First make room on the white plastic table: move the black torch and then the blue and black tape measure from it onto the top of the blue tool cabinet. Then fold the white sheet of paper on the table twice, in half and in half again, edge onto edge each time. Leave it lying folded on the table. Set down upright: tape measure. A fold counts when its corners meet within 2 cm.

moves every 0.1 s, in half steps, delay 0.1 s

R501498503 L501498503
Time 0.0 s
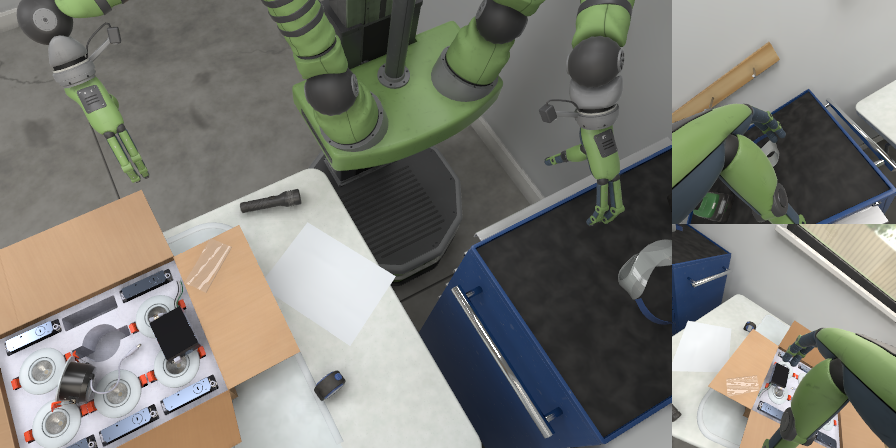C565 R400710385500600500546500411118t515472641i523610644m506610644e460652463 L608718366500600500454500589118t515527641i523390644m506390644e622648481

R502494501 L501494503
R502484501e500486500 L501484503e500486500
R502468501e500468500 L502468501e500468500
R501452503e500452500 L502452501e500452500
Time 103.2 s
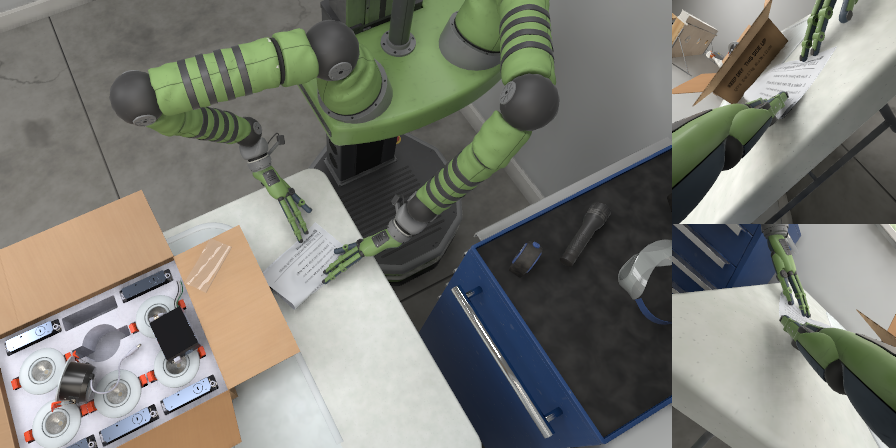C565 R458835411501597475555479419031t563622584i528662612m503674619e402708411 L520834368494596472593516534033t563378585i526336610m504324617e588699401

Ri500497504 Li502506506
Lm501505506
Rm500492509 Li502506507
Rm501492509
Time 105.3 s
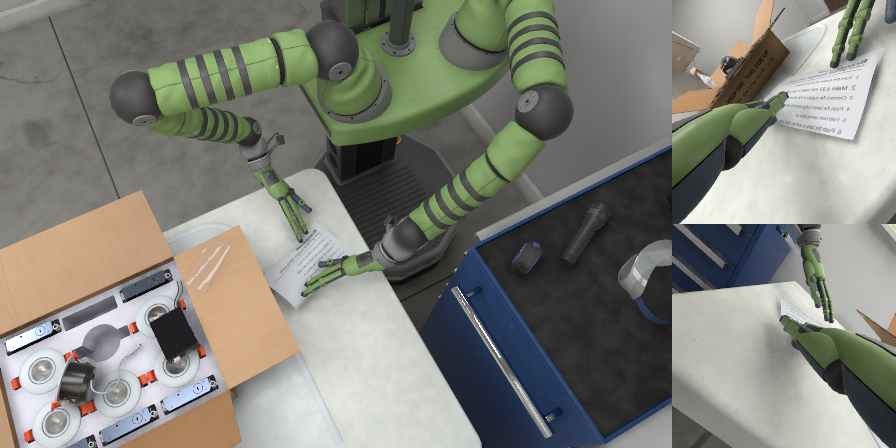C565 R458835411501597475555479419031t563622584i528662613m504674619e402708411 L508825350491596474598513516031t563378585i527338613m504326619e598708400

L497554492499502502500
Rm504491509 L500546500
Ri498497502 L501530503
hold
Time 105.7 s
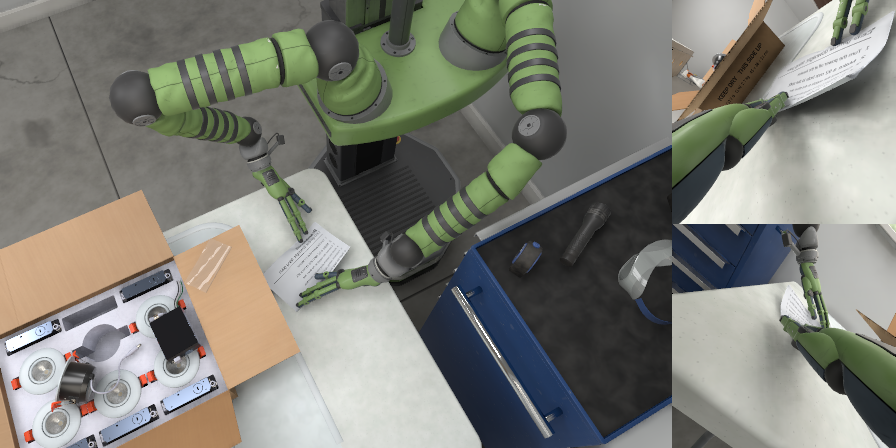C565 R458835411501597475555478419031t563622584i527662613m504674619e402708411 L506833346490596474598513513032t563378585i528336611m504326618e601724400

Rm504491509 L501510503i500504504
Ri499498502 Li500505505m501503504
Li500505506m501504504
Ri500499502 Li500506506m501504505
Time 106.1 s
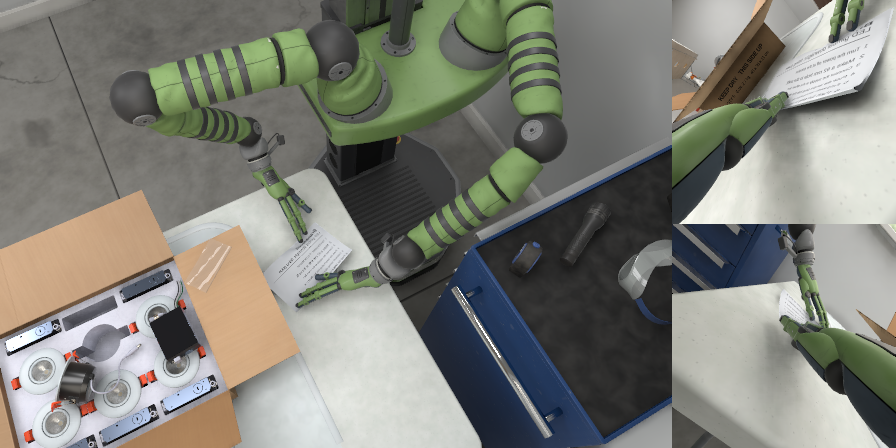C565 R458835411501597475555478419031t563622584i526661613m504674619e402708411 L506835346488596474598516513033t563378585i527335608m504324616e603728401

Li500506507m501504505
Li500506507m501504505
Li500507508
Ri500499501m503490510 Lm501505505
Li500507508
R499496502 Li500507508
R499482502509500504500 Li500507508
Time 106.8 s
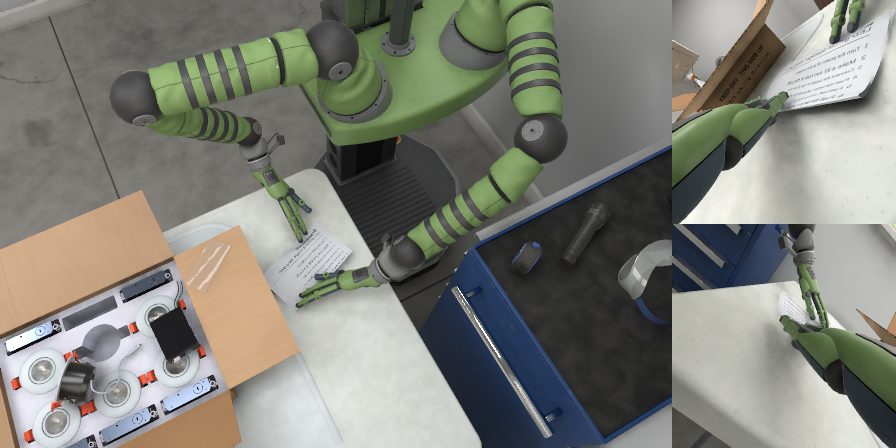C565 R458835411501597475555479419031t563622584i527662612m504674618e402708411 L506834346487596473598517513032t563378585i527336610m504326618e603728401

R501474498513498499500m503490510 Lm501504505
R503476493519496490500i501501499 Li500508509
R507484488521496485500m501496504 L505494504
R509490489522496483500m500499501 L504470506
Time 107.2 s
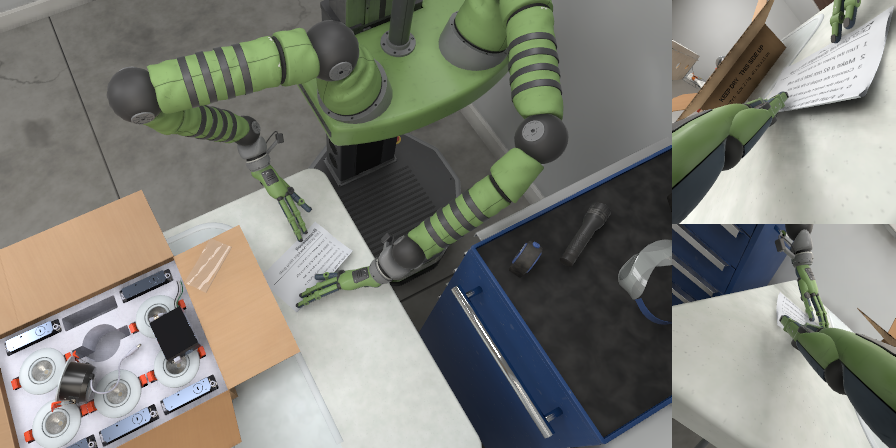C565 R458832411503598480555482419027t563622584i527661613m506667626e403702408 L506834345487595473598517513032t563378585i527337611m504326618e603728401

R507504492516498487500m499501499 L509458525510494496500i500508508
R504518495509498493500m499503498 L518460552520488499500i500504504m501500500
R502522501m498503498 L527474578531480504500i500496496m500497497
Rm498500500 L530484590534478507500i500494493m499497496
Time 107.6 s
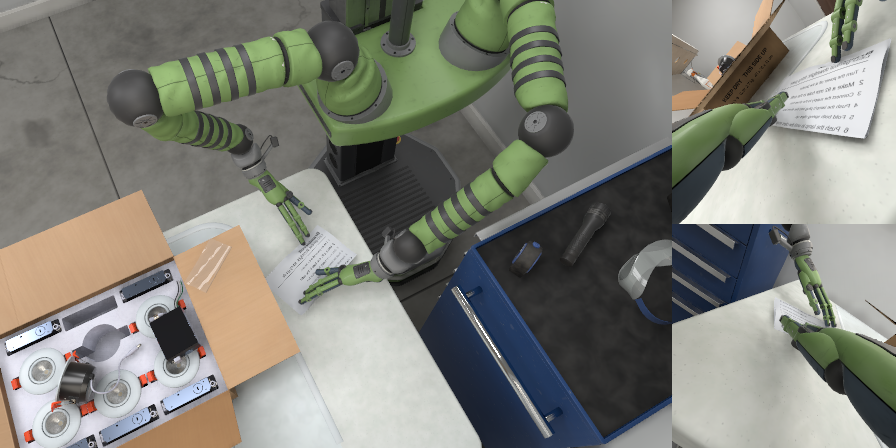C565 R460832410512599490555485418029t563622584i527662612m507669623e406698403 L507830348488597477598515515026t563378585i527345620m505330623e603718400

L528498585532478506500i500495494
Rm498496504 L523510570527482507500i500497497
Rm498496505 L515522547518488503500
Rm498495505 L509532525
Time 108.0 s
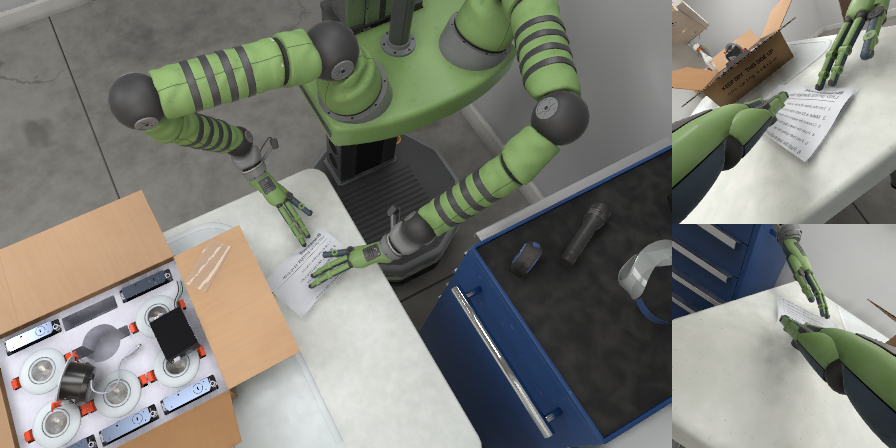C565 R460834409513599490555484418032t563622584i527662612m505675617e406700403 L512828365486599496593515532031t563378585i527338612m504327619e606709400

R499502502504500502500m498495506 L508528512
R497504501m498494506 L513518510500498500500
R494502498 L525504512
R493504497503498503500m498494507 L532500517500496500500m500501502
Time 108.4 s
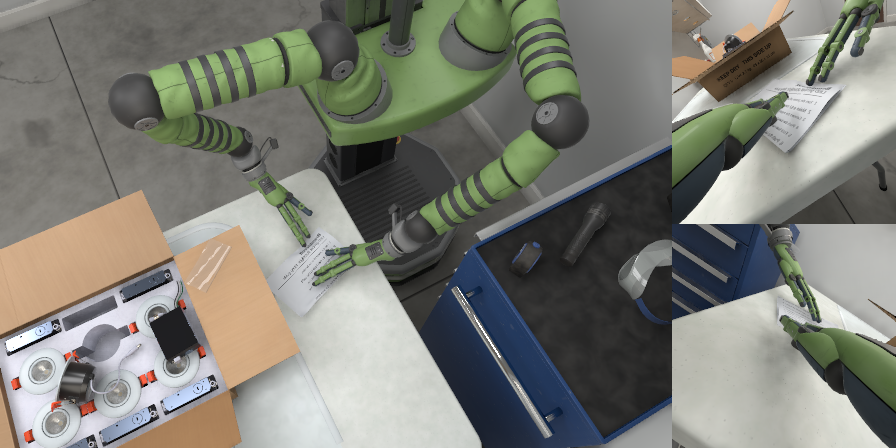C565 R460834409513599490556484419032t563622584i527662612m505675617e406700403 L514833369485599499592514536032t563378585i527338612m504325617e607712400

R491502494m498494507 L539500522500496500500
R493502491503498503500m498493508 L541500527500494500500m500502503
R494502487504498502500 L543500532
R496504483504496502500 L544498535501494498500m500503503
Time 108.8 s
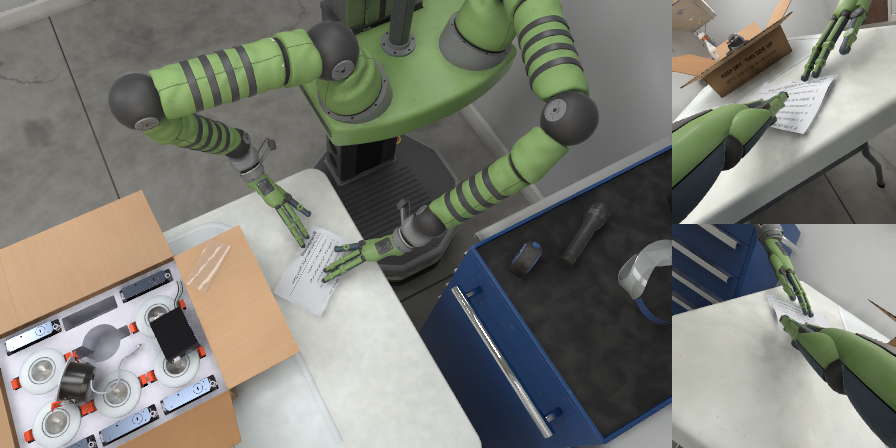C565 R459834409513599490557484419032t563622584i527662612m505675617e406699402 L519833371485599499592514538032t563378585i527338612m504324617e611709400

R498504478m498493508 L544500541503494499500
R500504474505496504500 L543500543501492498500
R504502469505496504500m498492508 L541502547501494498500
R507502466505496504500 L539500548501494498500m501503503
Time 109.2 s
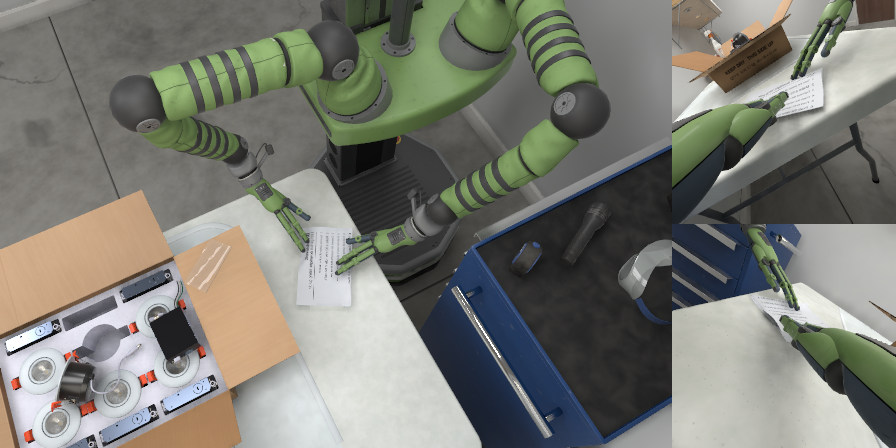C565 R459834405514598490559483421031t563622584i527662612m504675618e408698400 L527833378485599498590515541031t563378585i527338612m504326618e614704401

R512504464505496504500m498492508 L534500550501494498500
R516504461505496504500 L528500548501492498500
R522504461505496504500 L522500546501492498500m500503504
R524504462505496504500m499493508 L517500544501494498500
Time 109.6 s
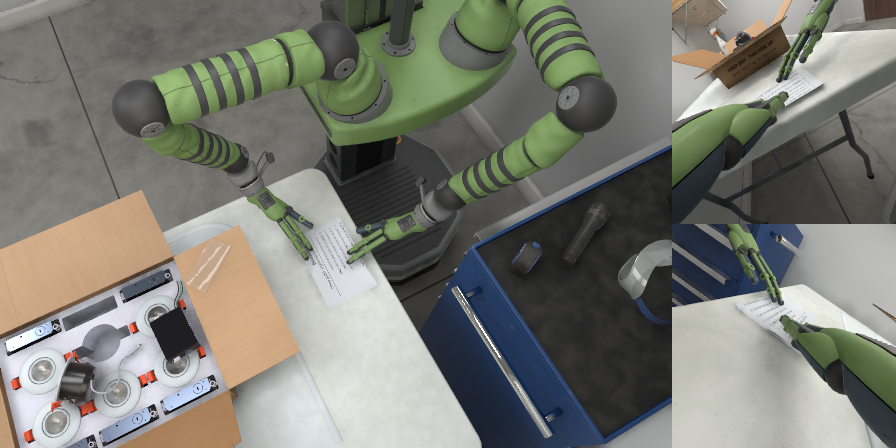C565 R461833399514598490561483423031t563622584i527662612m504674618e411696396 L534833386485599497588515545031t563378585i527338612m505326618e615700402

R527504466505496504500 L514500540501494498500
R529504466505496504500 L511500537501494498500m499504504
R529504471 L509500532
R529504475505498504500 L507500526501496498500
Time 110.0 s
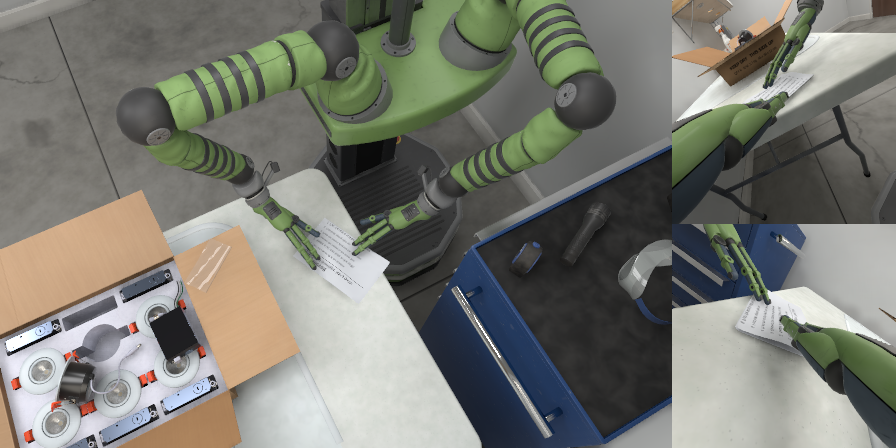C565 R466833391515598490563483425031t563622584i527662612m504674619e414696391 L537833394485599497586515549031t563378585i527338612m504326618e613698402

R528504479505498504500 L504500523501496498500
R525504482505498504500 L501500520
R517504490 L500502515503498499500m501504504
Lm501504505
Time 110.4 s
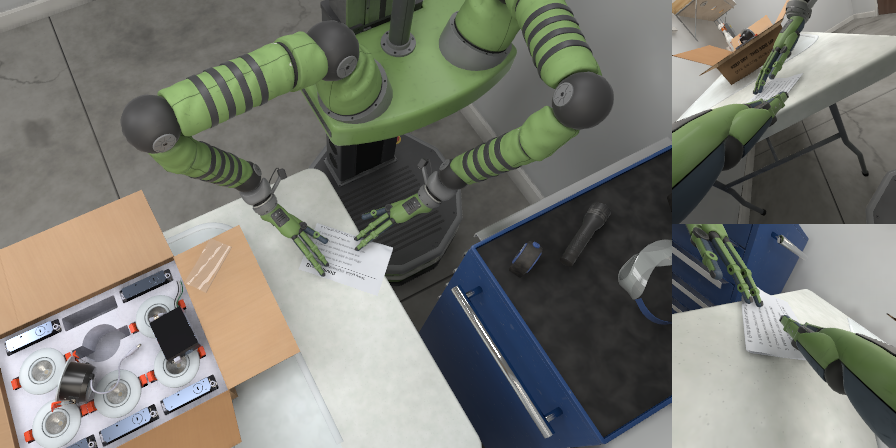C565 R471833386515598490565483426031t563622584i527662612m504674619e416696387 L538833398485599496584515552031t563378585i527338612m503326618e612698402

R504488500m499492508 L500486504
R501466503 L501464503
R501450509500496506500 L517446505496502498500m501504505
R503448520488492508500m500499501 L545440507490502498500m500499499
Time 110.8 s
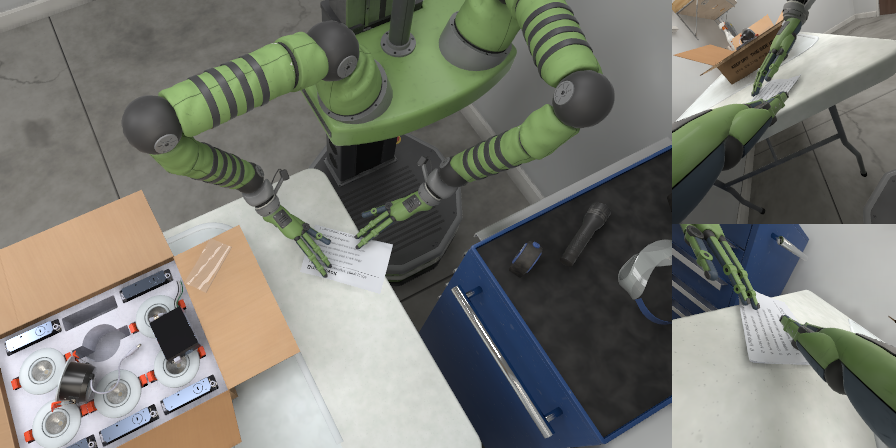C565 R472831386514599491565484426028t563622584i527662612m503669624e417694386 L538831399485599497584514552030t563378585i527338612m504329622e612696402

R506468533477488508500m501506495 L578456510484504498500m500497496
R507492542472488510500m501507493 L602478513480506496500
R506510539472488510500 L616500517478508495500
R504512532477490508500e470548527 L621508516476508495500m500499499
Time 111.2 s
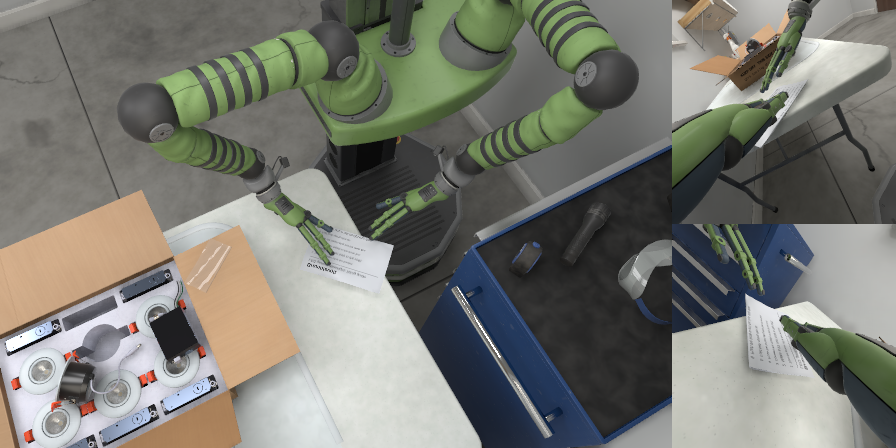C565 R472825389511598484569481430030t563622584i527662612m504671622e416691390 L547823400486599490585517550030t563378585i527338612m504328620e620687405

R503508520485492505500 L616524512478506495500
L604546505480504496500
L578572495486504497500
L548590487
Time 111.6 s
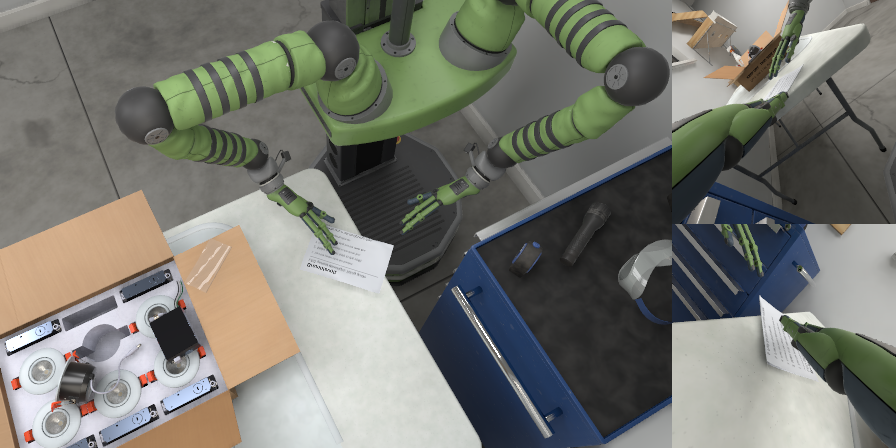C565 R473827393508595471574475438031t563622584i527662612m504674619e412698393 L570826401488596476588522543031t563378585i527338612m504326619e636691409

L524586484e504582491
L512568487
L505540493
L503518497
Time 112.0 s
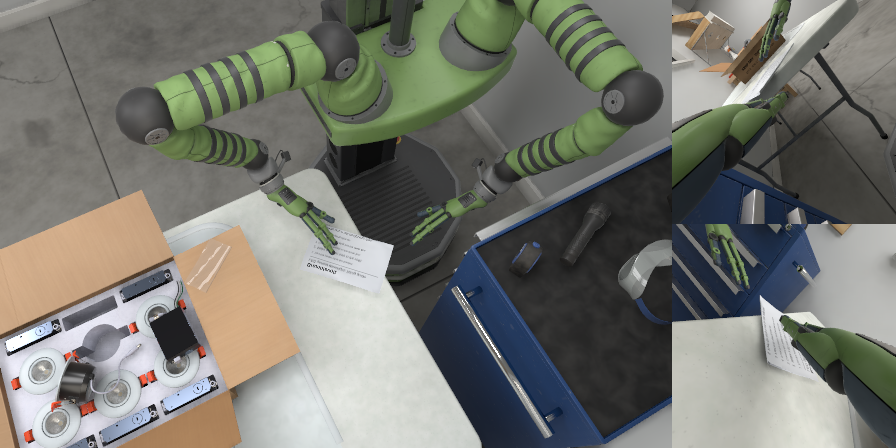C565 R473827393508595471574475438031t563622584i527662612m504674619e412698393 L577841398489596473589522541031t563378585i527338612m504326619e639705408

hold
hold
hold
R517502516 L479496494
R535506531498498499500 L457494485
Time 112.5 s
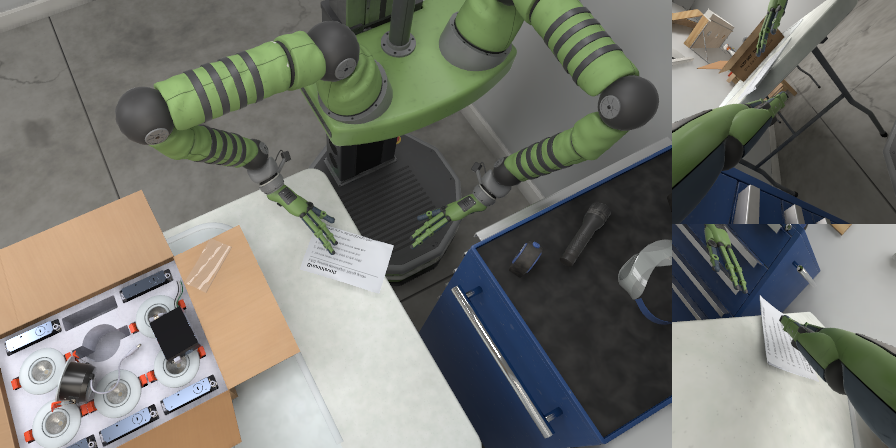C565 R473827393508596471574475438031t563622584i527662612m504674619e412698393 L577844398489596473589522541031t563378585i527338612m504326619e639708408

R552514547 L428490471
R554524548 L411488464
R541534536 L409484463
R522542520 L418478467
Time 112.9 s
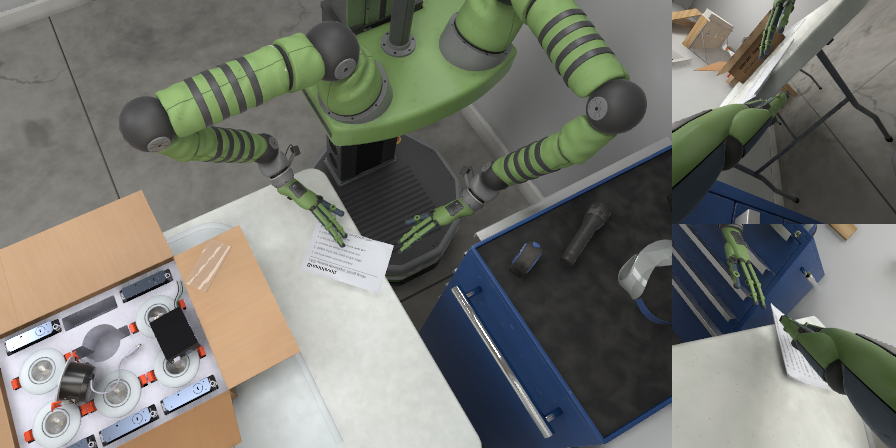C565 R480829400508595471575475439031t563622584i527662612m504674619e410707394 L567843393489596473589522541031t563378585i527338612m504326619e631707405

R508544507500502500500 L448464479
R504540506 L476452490
R502524505 L496448498
R500512504 L501454503
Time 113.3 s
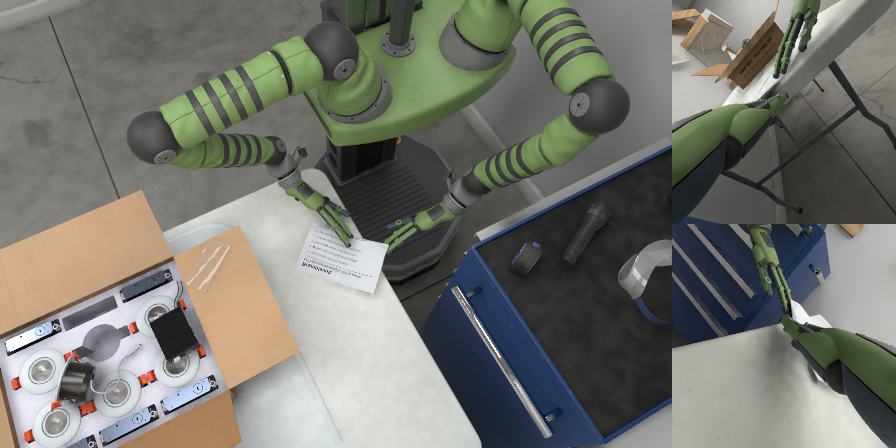C565 R483837402509595471574474438032t563622584i527664611m504675618e409718395 L555837388489596473589522541031t563378585i527338612m504326619e622702403

R499506502503500503500 L501470503
Ri501496505m502497504
Ri501495505m502496504
Ri501494506m502495505
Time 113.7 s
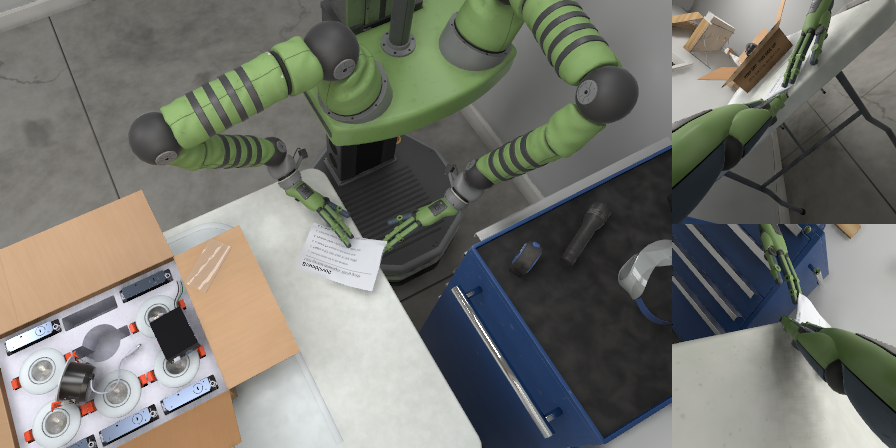C565 R484838402510595470573473438034t563622584i526665609m503676616e409720396 L555831388489596473589522541031t563378585i527338612m504326619e623696404

Ri501494506m502495505
Ri501494507m502495506
Ri501494508
Rm503495506 L497498501498502499500
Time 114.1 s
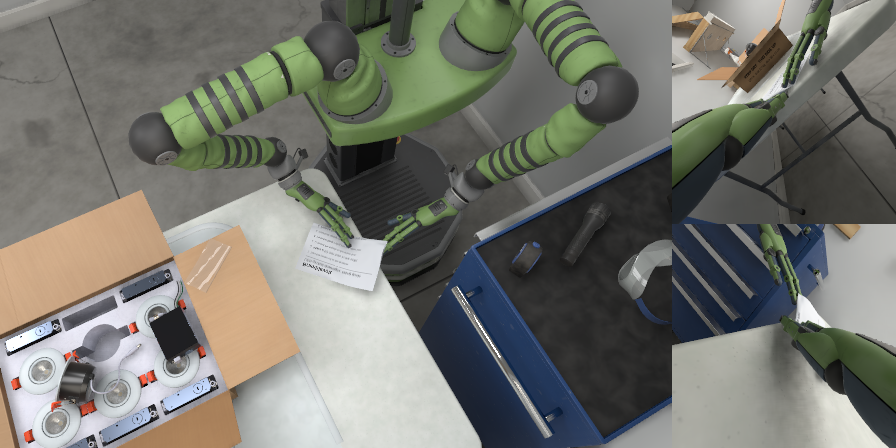C565 R484838402510595470573472438033t563622584i527664609m503675616e409720396 L555831388489596473589522541031t563378585i527338612m504326619e623696404

Ri502493508m503495506 L486498498499506497500
Rm503495506 L471498497499512493500
Ri502493508m503495506 L460496497499514491500
Ri501492508 L457494500499514491500
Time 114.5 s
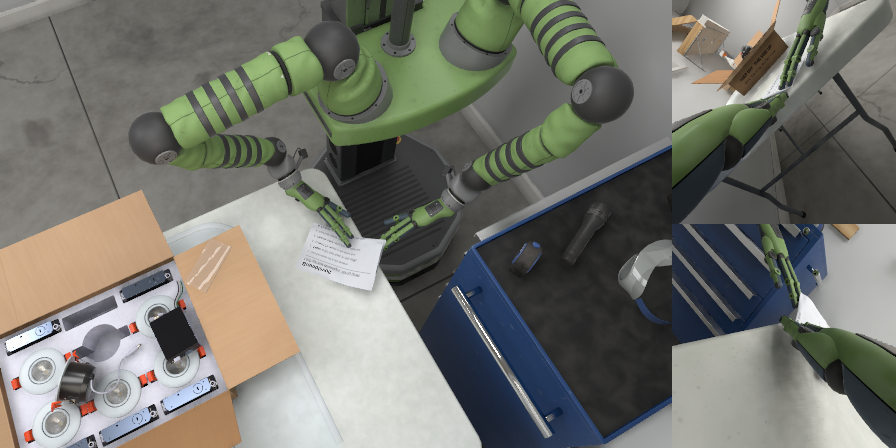C565 R484838402510595469573472438032t563622584i527664611m504675618e409720396 L553831388490596473590521538031t563378585i527338612m504326619e620696403

Rm503494506 L458492502500512496500
Ri501492508 L462488504499510497500
Ri501492509 L465486505499508497500
Rm503495506 L467484506500506496500
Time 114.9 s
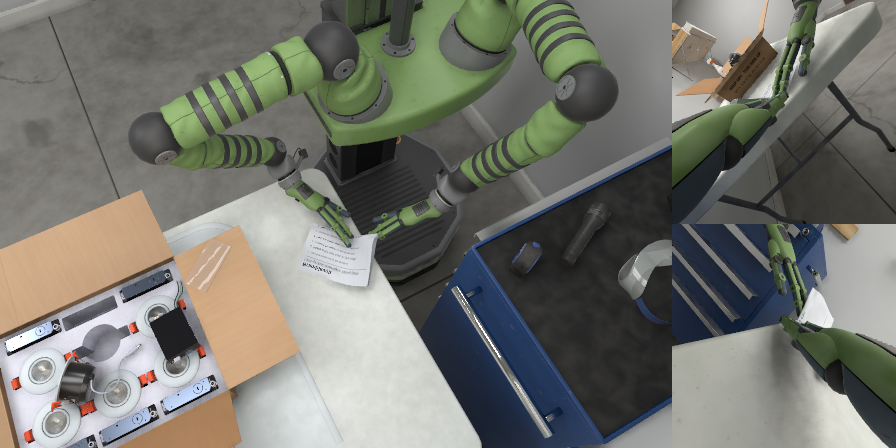C565 R484838402511595469573471438031t563622584i527663611m504674618e409720396 L545830388491596473594517530031t563378585i527338612m504326619e612693402

L470484510500504496500
L471484512500504496500
L475488514
L480492511499502497500
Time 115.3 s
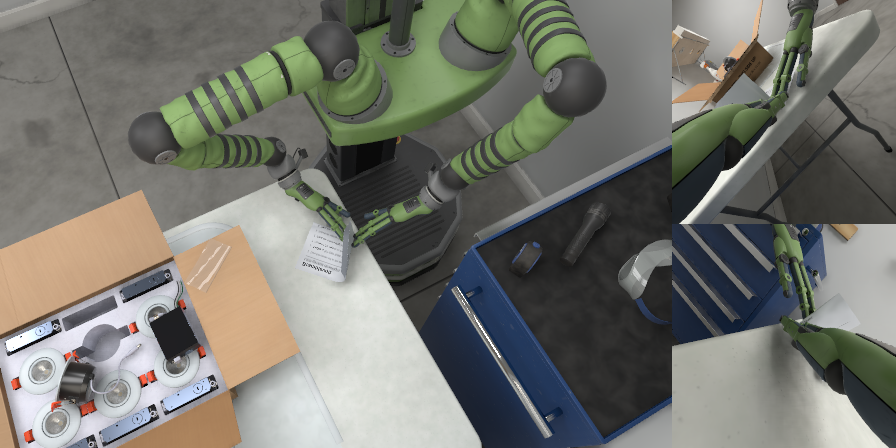C565 R484838402511594469573471438031t563622584i527663612m504674619e409720396 L539827389493596473595514527031t563378585i527338613m504326619e605690403

Ri501492509 L503494499
Ri501491509 L520494487
Rm502494506 L537494472
L538494464
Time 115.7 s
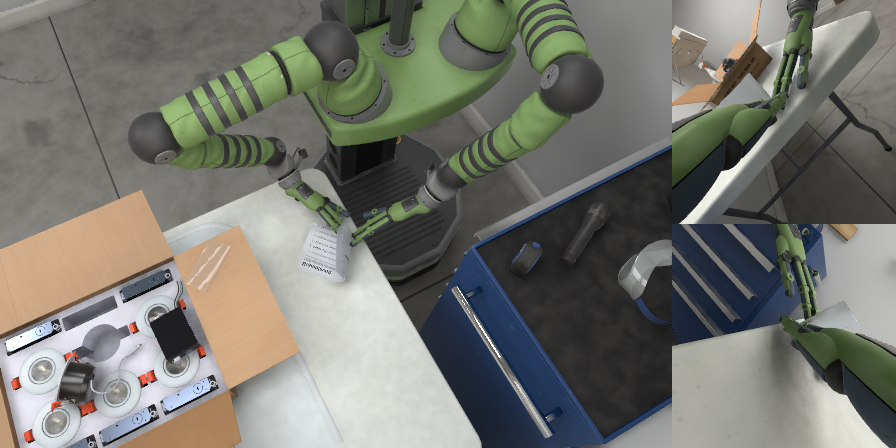C565 R484838402511594469573471438031t563622584i527663612m504674619e409720396 L540826388494596473595513526031t563378585i527338613m504326619e604688403

L537494457
L532494453
L525494459
R496502505m502495505 L520496467
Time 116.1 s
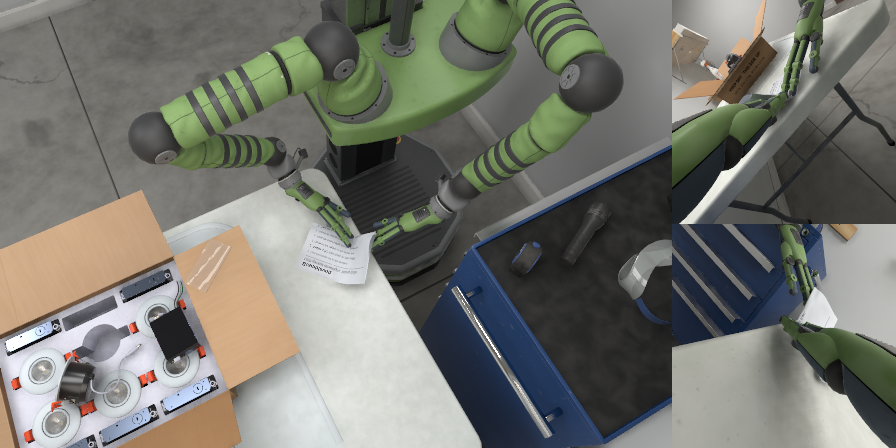C565 R484838402511594469573471438031t563622584i527662612m504673619e409720396 L546826380494596473595513527031t563378585i527338613m504326619e612688404

R494486504 L511498483
R489470506m502496505 L507498494
R476460505
R464458509i499497503m500502498
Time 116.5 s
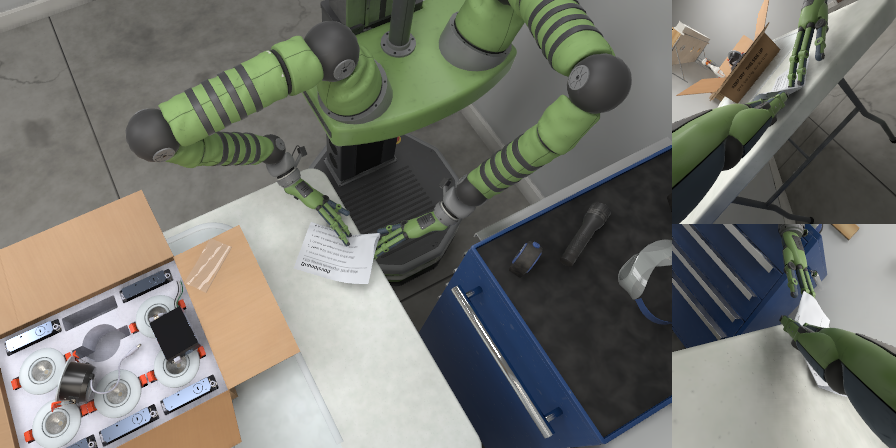C565 R483835402509595470574473438025t563622584i528656619m506669624e409717396 L548825377494596473595513526031t563378585i527338613m504326619e616689404

R448464511i499505495m498504495
R438474516i499507493
R431480515i500506494
R430484517500502500500i500503497
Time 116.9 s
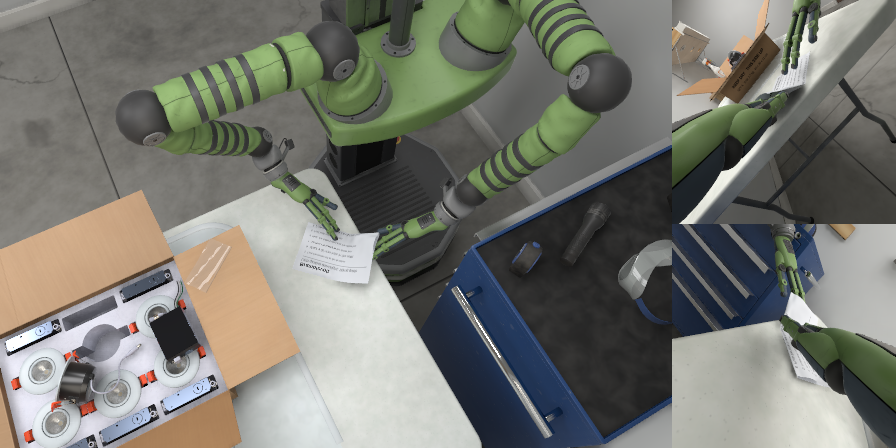C565 R473829404508595471574475438030t563622584i527660614m504673619e408705398 L548825377494596473595513527031t563378585i527338613m504326619e616689404

R431488522502506501500
R436492526504510500500
R446496526506512500500
R459498520506510500500
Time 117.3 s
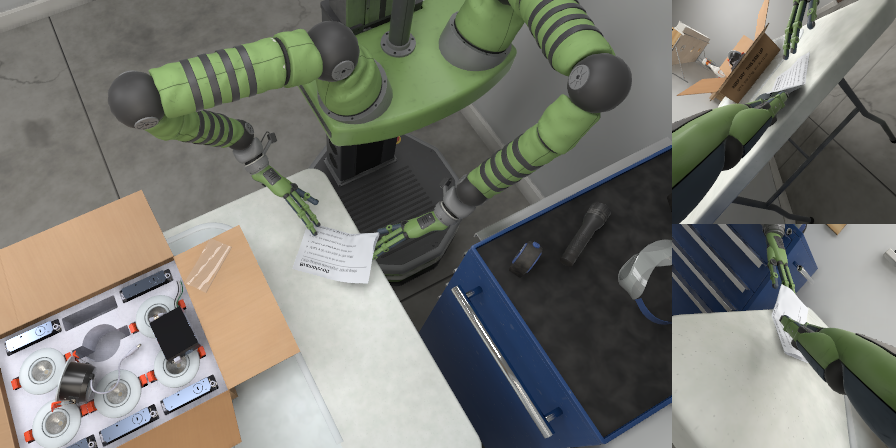C565 R461827408507596473572476434031t563622584i527662612m504673619e407698402 L548825377494596473595513527031t563378585i527338613m504326619e616689404

R478498513
hold
hold
hold
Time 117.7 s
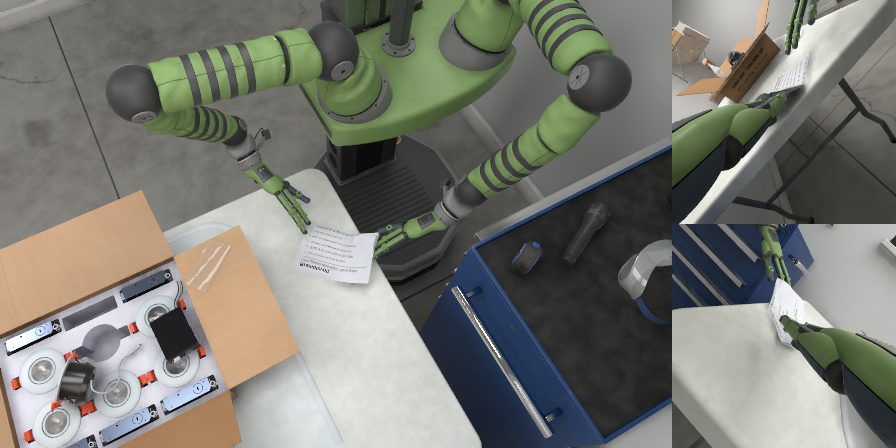C565 R457827410506597475569478431031t563622584i527662612m504673619e406696404 L548825377494596473595513527031t563378585i527338613m504326619e616689404

R520500497498498499500
R540502492496496500500
R567506484496492500500
R582510479496490500500
R584522480496490500500
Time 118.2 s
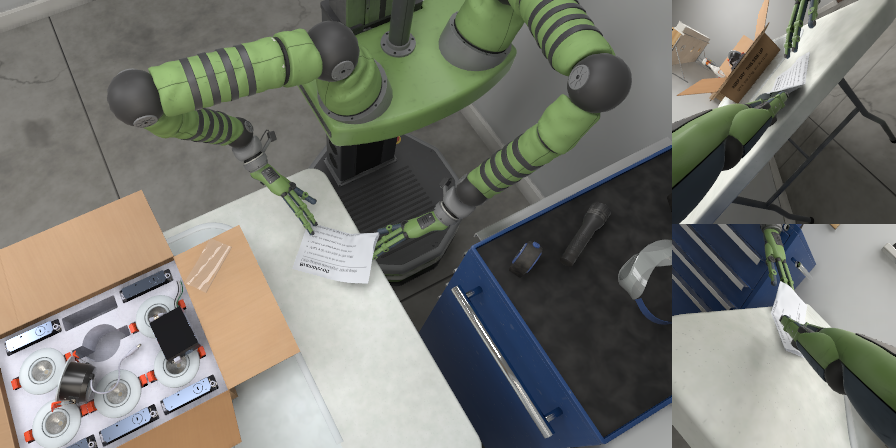C565 R462827408506596473571477433031t563622584i527662612m504673619e406699403 L548825377494596473595513527031t563378585i527338613m504326619e616689404

R571534484496492500500
R547540491
R524538495
R509534499
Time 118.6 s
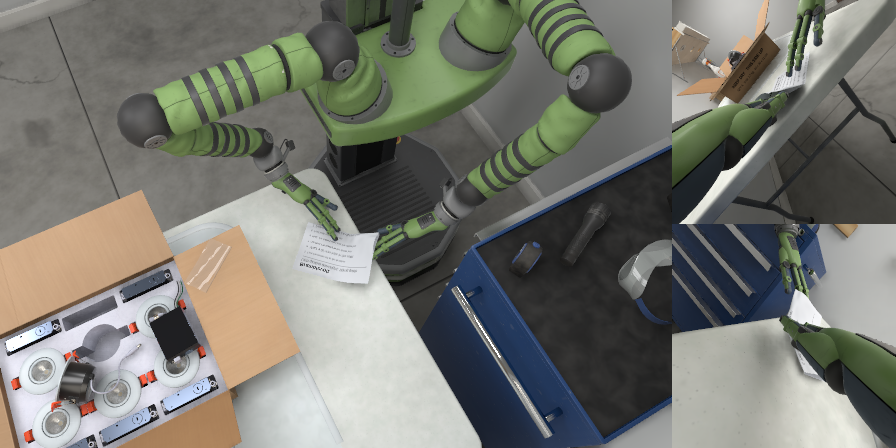C565 R476833405508596471574475438031t563622584i527662612m504673619e407710398 L548825377494596473595513527031t563378585i527338613m504326619e616689404

R502530501
R501520503
hold
Ri501496505m501497504
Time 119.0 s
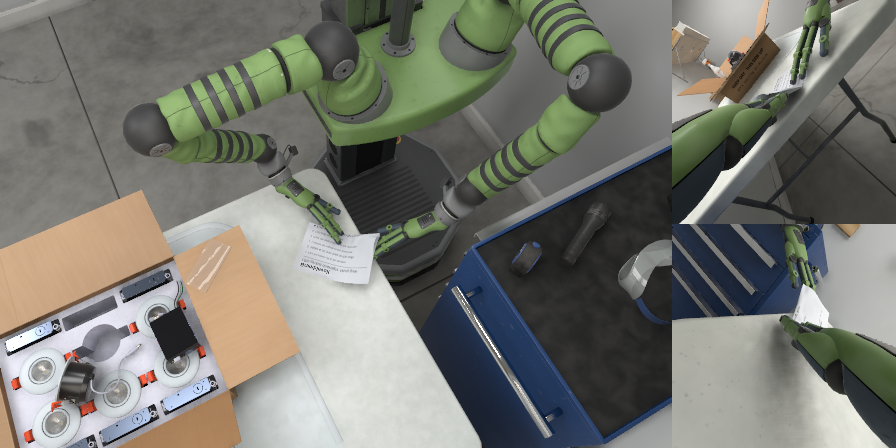C565 R477838404509595470574474438034t563622584i526665609m503676616e407716398 L548825377494596473595513527031t563378585i527338613m504326619e616689404

Ri501495506m502496505
Ri501494507m502496506
Ri501494507m502495506 L498500504
Ri501493507m502494506 L495506517499498502500
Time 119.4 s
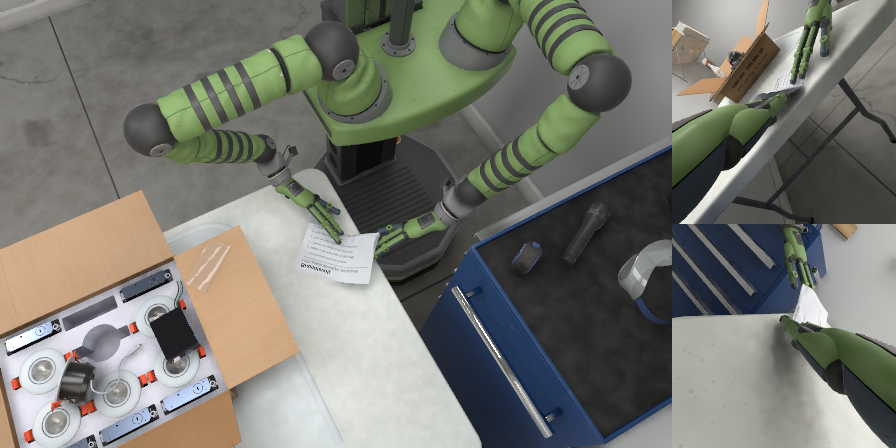C565 R477838404510595470574472438034t563622584i526665609m504677616e407717399 L548825377494596473595513527031t563378585i527338613m504326619e616689404

Ri502493508m501495506 L490514535501496503500
Rm502494507 L485518548500494504500
Ri502493508 L483520552500494504500
Ri502492509m502493507 L480518550500494504500
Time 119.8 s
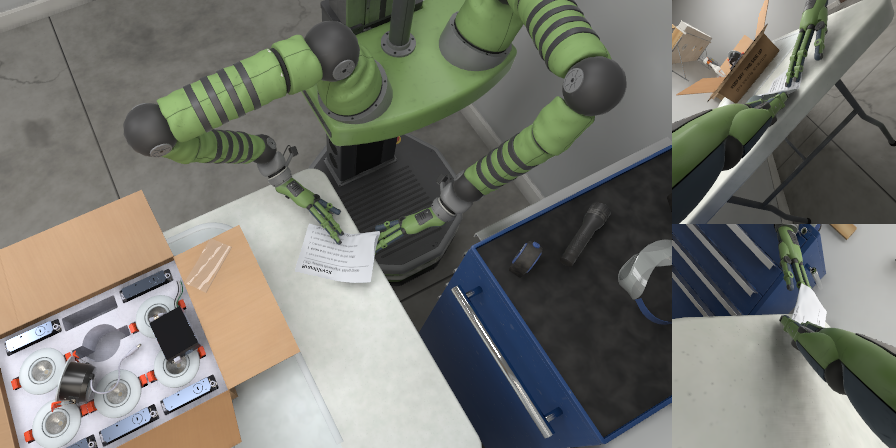C565 R477838404510595469573472438033t563622584i527664610m504676617e407717399 L547828381493596473595515529031t563378585i527338613m504326619e614690403

L474514543
Ri502492509 L465506533499500502500
Ri502492509m501494507 L461500521
L461490512498504499500
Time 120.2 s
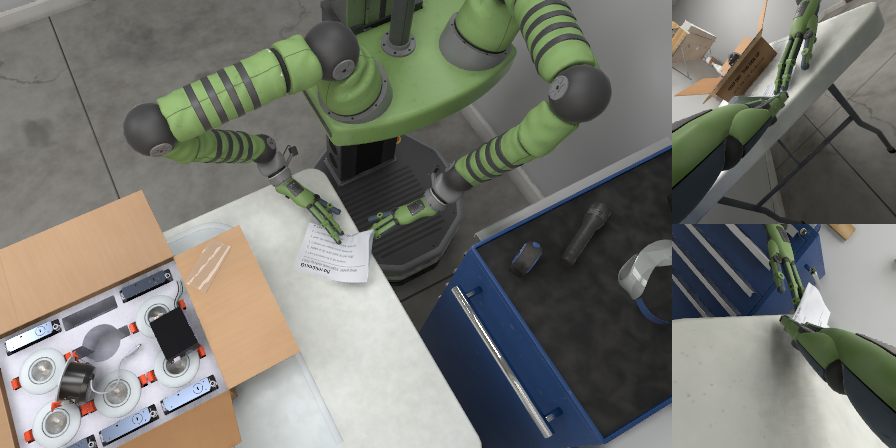C565 R477838404511594469573471438032t563622584i527664611m504674618e407717399 L542831389492596473594517531031t563378585i527338613m504326619e608694402

Ri501491509 L464486509499506497500
Rm502493507 L466482510500508496500
L472484510500506494500
Ri502491509 L474486511
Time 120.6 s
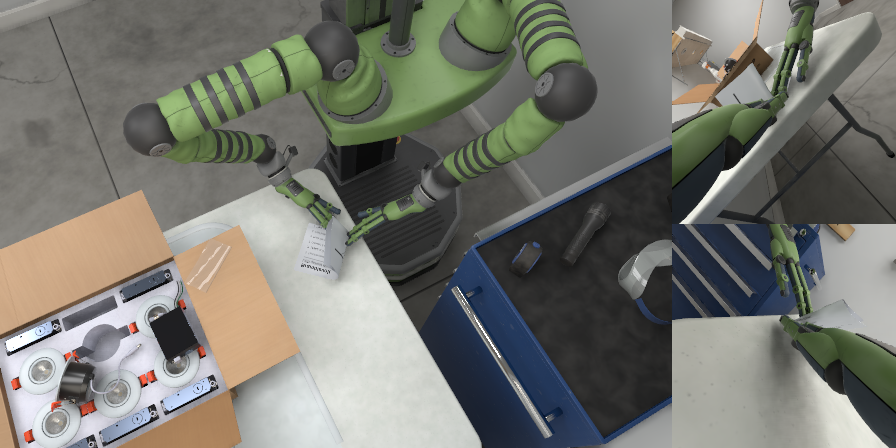C565 R477838404511594469573471438031t563622584i527663611m504674618e407717399 L535829391492596473595516528031t563378585i527338612m504326619e601692402

L478490511
L497492501
Ri501491509 L520492489
L536494476
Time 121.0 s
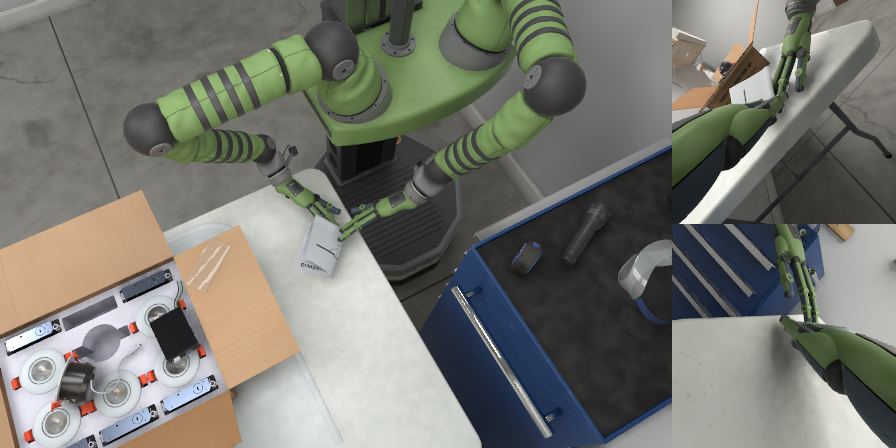C565 R477838404511594469573471438031t563622584i527662612m504674619e407717399 L531827392494596473595514527031t563378585i527338612m504326619e596689403

Ri501491510 L540494466
L538494459
L534494453
Rm501495506 L528494457
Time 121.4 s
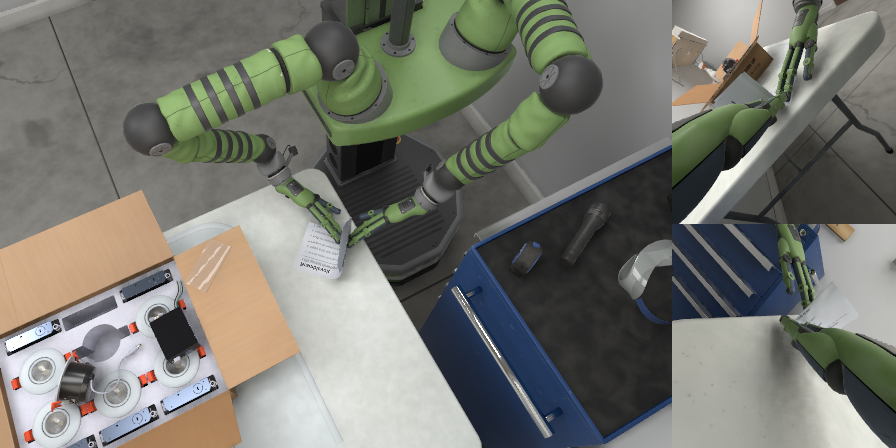C565 R477838404511594469573471438031t563622584i527662612m504673619e407717399 L537826388494596473595514527031t563378585i527338612m504326619e604688403

R497506503 L522496468
R494490504 L514496482
R490474504
R481460505
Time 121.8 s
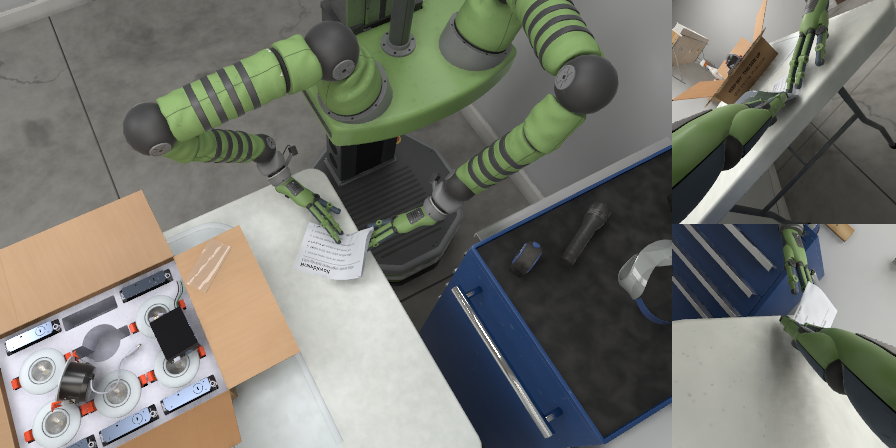C565 R477837404511594469573471438030t563622584i527662613m504673620e407716399 L542825380494596473595514527031t563378585i527338612m504326619e610689403

R471456508i500495504m500501499
R455462510i500503497m499504495
R440472510i499507492m499504495
R431478511i499507493m499503497
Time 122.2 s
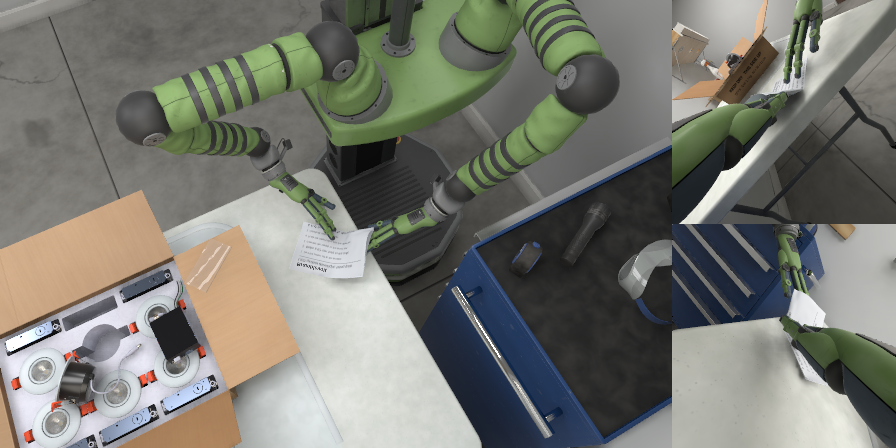C565 R472830405508595471574475438026t563622584i528655620m505671622e407706399 L542825380494596473595514527031t563378585i527338612m504326619e610689403

R430482513502502501500
R433488516503504499500i500502498
R436492519504506500500
R443496518504506500500
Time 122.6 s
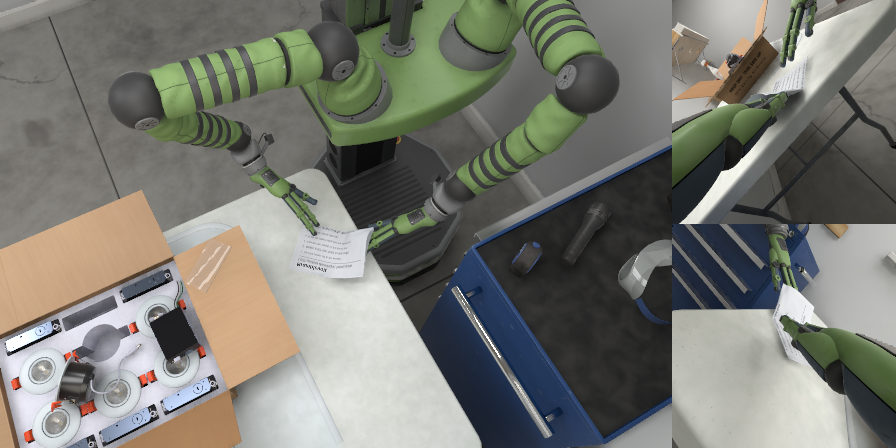C565 R461827407508596472574475437031t563622584i527662613m504674619e407697402 L542825380494596473595514527031t563378585i527338612m504326619e610689403

R457498515506504502500
R475498509504502502500
hold
hold
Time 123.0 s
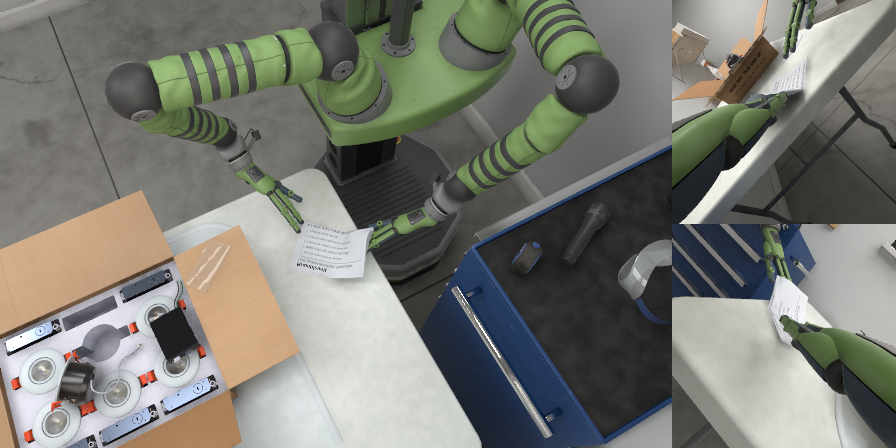C565 R451827410507596475572478434031t563622584i527662612m504674619e407694404 L542825380494596473595514527031t563378585i527338612m504326619e611689403

hold
R522502498498500499500
R545504495497498501500
R576506488496496500500
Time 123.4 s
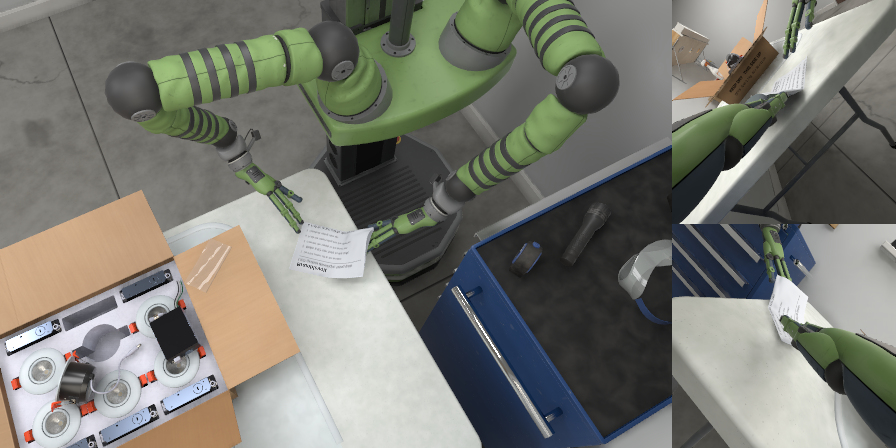C565 R452827410507596474572477434031t563622584i527662612m504674619e407694404 L542825380494596473595514527031t563378585i527338612m504326619e610689403

R593508484496494500500
R596518483494496500500
R584530484496496500500
R556540490
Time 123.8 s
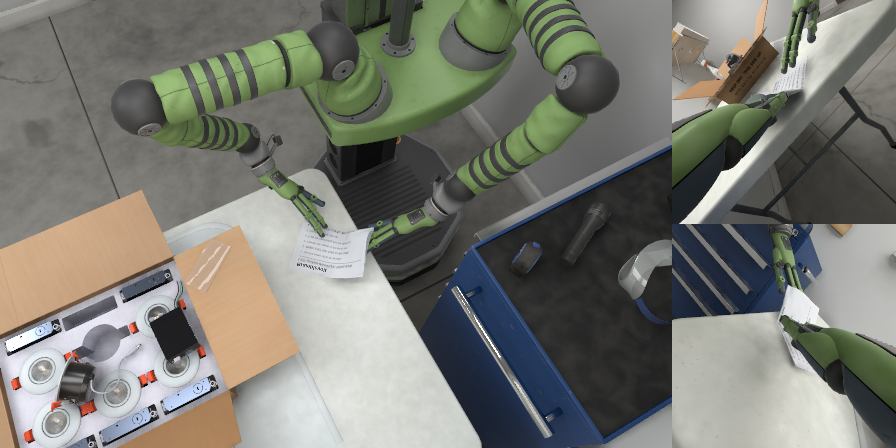C565 R468830406507596472574476437031t563622584i527662612m504674619e407701401 L542825380494596473595514527031t563378585i527338612m504326619e610689403

R529542497
R511538500
R504532502 L500502504
R501522503 L498512516499502502500
